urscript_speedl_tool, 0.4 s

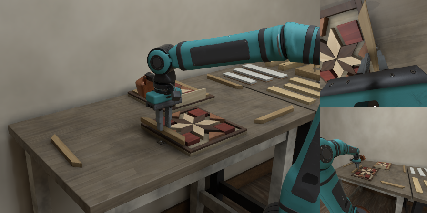R 13 554 1182, 0 100 0, -79 0 -61, 22. Base. Camera 615, 0 38 92, 100 0 0

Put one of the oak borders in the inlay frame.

speedl(in_tool([-0.001, -0.037, 0.025, 0.00, 0.00, 0.00]), a=5)
rq_move(255)
set_base([0.000, 0.000, 0.000])
